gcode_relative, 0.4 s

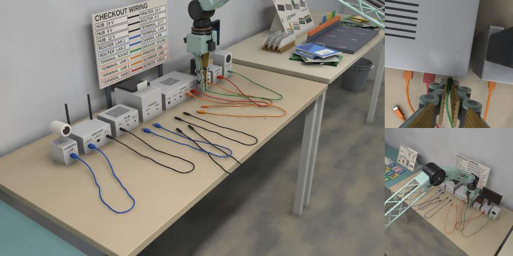R 1020 -151 851, -2 0 -100, 2 -100 0, 7. Base. Camera -14 1279 1567, 54 -70 -47, -80 -60 -1

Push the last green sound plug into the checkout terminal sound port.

G91 G1 X14.6 Y0.4 Z-0.6 A0.0 B0.0 C0.0 S0.0
